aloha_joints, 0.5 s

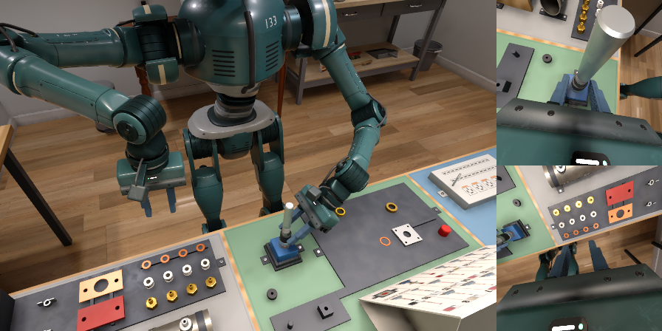R joints 122 60 -123 116 -80 81 54, 403 -288 1066, -1 -5 -100, -7 -100 5, 36. L joints 36 26 -52 92 -105 64 -49, 444 -8 897, 1 -71 -71, -100 -1 -1, 37. Torso joints 474. Base. Camera 829 -256 1539, -69 25 -68, 34 94 0
[0.627, 0.451, -0.910, 1.613, -1.829, 1.109, -0.850, 0.34, 2.122, 1.051, -2.152, 2.019, -1.397, 1.421, 0.947, 0.32, 0.474, 0.000, 0.000, 0.000]

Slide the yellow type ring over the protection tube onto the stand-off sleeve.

[0.442, 0.726, -0.780, 1.779, -1.735, 1.048, -0.922, 0.41, 2.124, 1.051, -2.151, 2.019, -1.395, 1.423, 0.947, 0.32, 0.473, 0.000, 0.000, 0.000]
